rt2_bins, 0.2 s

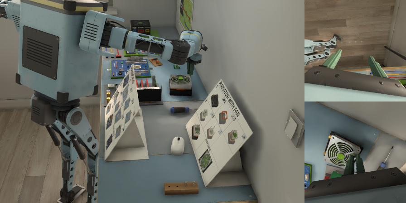R 499 -445 132, -1 -1 -100, -27 -96 2, 7. L 241 419 263, 0 2 -100, 91 41 1, 82. Base. Camera -1075 -1255 1021, 70 48 -53, 57 -82 2

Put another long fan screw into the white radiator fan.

0 159 147 127 128 128 144 255 128 128 128 128 128 128 64 128 128 128
